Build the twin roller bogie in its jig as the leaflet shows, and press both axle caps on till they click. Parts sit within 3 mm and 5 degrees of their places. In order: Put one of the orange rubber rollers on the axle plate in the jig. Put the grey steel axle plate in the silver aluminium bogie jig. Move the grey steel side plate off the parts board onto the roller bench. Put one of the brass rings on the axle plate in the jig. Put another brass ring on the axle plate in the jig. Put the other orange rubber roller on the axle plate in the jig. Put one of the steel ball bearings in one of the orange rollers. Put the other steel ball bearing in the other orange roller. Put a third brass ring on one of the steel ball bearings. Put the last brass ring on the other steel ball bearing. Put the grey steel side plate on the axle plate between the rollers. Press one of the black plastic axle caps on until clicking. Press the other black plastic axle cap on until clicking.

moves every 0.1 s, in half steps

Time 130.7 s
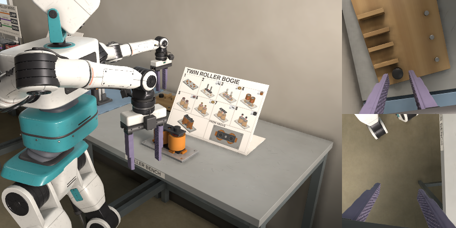C524 R485641478500600500582500557083e434554426 L487667718500600499436499423044e430602670

hold
hold
L500500502
L500504502
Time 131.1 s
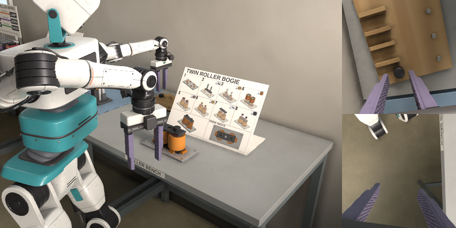C524 R485641478500600500582500557083e434554426 L487667719500600501436500423044e430602670

L500512502
L500520500
L500532500
L500536502
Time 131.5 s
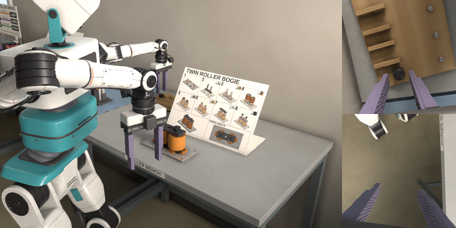C524 R485641478500600500582500557083e434554426 L487672719500600501436500423044e430603670

L500528502
L500518500500500500460
L500510500500500500460
L502504500500500500460
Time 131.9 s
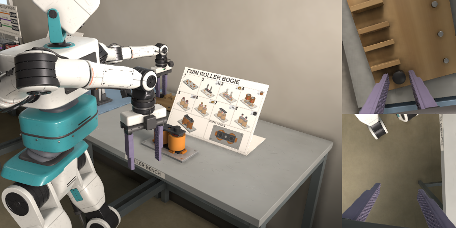C524 R485641478500600500582500557083e434554426 L487676719500600501436500423040e431604669

L500502500500500500460
hold
hold
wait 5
L500502502
